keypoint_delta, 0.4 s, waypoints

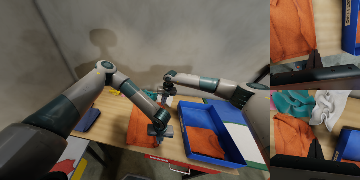R 229 574 494, 0 100 0, 99 0 -16, 2. L 151 614 217, 15 99 -3, 98 -15 -16, 3. Base. Camera 676, 0 65 76, 100 0 0

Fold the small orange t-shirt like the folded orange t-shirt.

R439478511525502496516499498 L454489507534489494527497496 B500500500
